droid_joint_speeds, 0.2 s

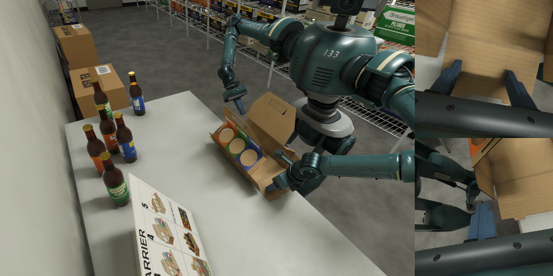R joints 73 91 -111 134 -67 39 -74, 237 -201 879, -4 71 -70, 100 1 -4, 0. L joints 89 58 -125 118 -92 37 -36, 352 172 817, 0 -43 -90, -100 0 0, 69. Torso joints 403. Base. Camera 855 501 1507, -39 -65 -65, -86 51 1

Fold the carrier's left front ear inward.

[-0.39, 0.03, -0.38, -0.37, 0.95, -0.46, -1.60, 1.00, 0.00, 0.00, 0.00, 0.00, 0.00, 0.00, 0.00, 0.37, 0.000, 0.000, 0.000, 0.00]
